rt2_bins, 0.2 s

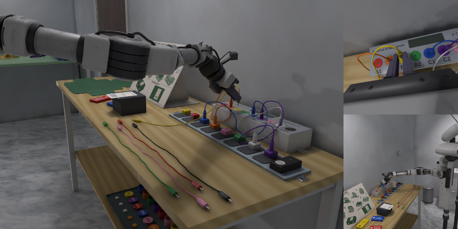R 982 207 108, 68 20 -70, 28 -96 1, 11. Base. Camera 536 -773 368, 20 93 -30, 98 -21 0

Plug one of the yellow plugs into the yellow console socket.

0 128 128 122 128 128 128 254 128 128 128
